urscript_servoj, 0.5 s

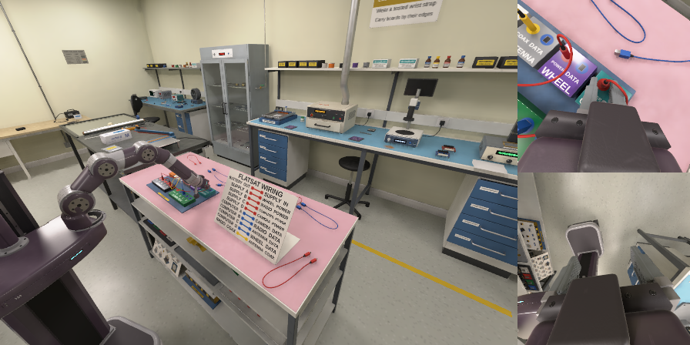R joints 19 -9 24 121 0 45 -19, 309 -272 217, 0 0 -100, 0 -100 0, 94. L joints 65 51 24 70 78 -23 -53, 237 769 53, -10 70 -71, 99 14 -1, 24. Torso joints 744. Base. Camera 978 -208 773, -32 82 -47, 94 34 -3
servoj([0.3283, -0.1619, 0.4201, 2.1060, -0.0004, 0.7780, -0.3282]) # right
rq_move(0) # right
servoj([1.1318, 0.8855, 0.4214, 1.2304, 1.3684, -0.4079, -0.9222]) # left
rq_move(189) # left
set_torso([0.744])
set_base([0.000, 0.000, 0.0000])

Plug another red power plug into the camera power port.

servoj([0.3318, -0.1600, 0.4210, 2.1050, 0.0006, 0.7765, -0.3324]) # right
servoj([1.1151, 0.8109, 0.4459, 1.2929, 1.3625, -0.4185, -0.9007]) # left
set_base([0.000, 0.000, -0.0005])
